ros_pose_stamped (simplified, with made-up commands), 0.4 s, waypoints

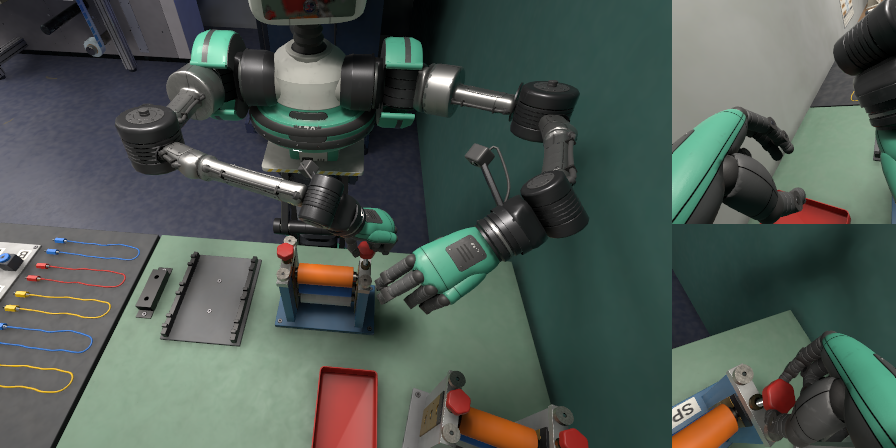R 378 145 284, 0 -2 -100, -47 88 -2, 18, tips 14 24 124, 15 68 125, 7 45 62, -10 43 56, -22 42 51. L 524 181 404, -5 -41 -91, -59 75 -30, 38, tips 15 -20 125, 24 -73 125, 6 -74 125, -10 -40 66, -22 -39 60. Base. Camera 775 98 849, -62 -3 -78, -6 100 1
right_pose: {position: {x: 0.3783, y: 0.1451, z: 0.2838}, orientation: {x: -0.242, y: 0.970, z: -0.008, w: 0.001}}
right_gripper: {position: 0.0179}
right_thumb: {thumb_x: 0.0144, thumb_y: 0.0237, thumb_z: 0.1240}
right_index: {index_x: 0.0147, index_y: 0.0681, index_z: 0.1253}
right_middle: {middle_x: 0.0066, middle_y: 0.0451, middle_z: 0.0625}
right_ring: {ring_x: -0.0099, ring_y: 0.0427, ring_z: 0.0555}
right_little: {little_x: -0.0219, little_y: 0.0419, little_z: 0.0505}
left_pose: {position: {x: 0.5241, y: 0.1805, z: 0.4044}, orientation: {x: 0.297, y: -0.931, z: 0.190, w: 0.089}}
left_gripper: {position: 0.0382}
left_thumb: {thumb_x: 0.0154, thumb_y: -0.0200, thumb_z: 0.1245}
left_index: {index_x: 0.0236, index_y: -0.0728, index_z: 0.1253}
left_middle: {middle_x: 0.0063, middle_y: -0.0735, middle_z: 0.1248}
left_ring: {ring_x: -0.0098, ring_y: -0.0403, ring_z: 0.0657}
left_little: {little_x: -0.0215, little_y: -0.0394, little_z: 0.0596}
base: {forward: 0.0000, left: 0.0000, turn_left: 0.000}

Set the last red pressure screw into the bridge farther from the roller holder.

right_pose: {position: {x: 0.3783, y: 0.1451, z: 0.2789}, orientation: {x: -0.242, y: 0.970, z: -0.008, w: 0.000}}
right_gripper: {position: 0.0027}
right_thumb: {thumb_x: 0.0160, thumb_y: 0.0360, thumb_z: 0.1214}
right_index: {index_x: 0.0164, index_y: 0.0562, index_z: 0.1225}
right_middle: {middle_x: 0.0066, middle_y: 0.0451, middle_z: 0.0624}
right_ring: {ring_x: -0.0100, ring_y: 0.0426, ring_z: 0.0557}
right_little: {little_x: -0.0213, little_y: 0.0415, little_z: 0.0509}
left_pose: {position: {x: 0.5239, y: 0.1804, z: 0.4045}, orientation: {x: 0.297, y: -0.931, z: 0.190, w: 0.089}}
left_gripper: {position: 0.0384}
left_thumb: {thumb_x: 0.0155, thumb_y: -0.0200, thumb_z: 0.1245}
left_index: {index_x: 0.0236, index_y: -0.0734, index_z: 0.1254}
left_ring: {ring_x: -0.0098, ring_y: -0.0404, ring_z: 0.0658}
left_little: {little_x: -0.0214, little_y: -0.0392, little_z: 0.0596}
base: {forward: 0.0000, left: -0.0002, turn_left: 0.000}
